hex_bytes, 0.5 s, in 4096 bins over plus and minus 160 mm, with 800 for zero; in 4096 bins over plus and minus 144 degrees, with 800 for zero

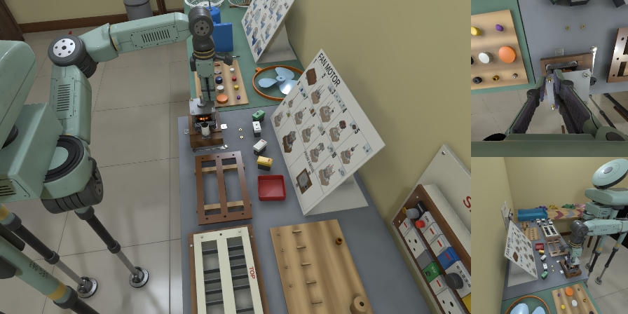R -111 640 848, 0 100 0, 1 0 -100, 14. Base. Camera 770, -3 75 66, 100 4 0

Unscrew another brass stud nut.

81B8037FF7FE800A6BE1E800800800
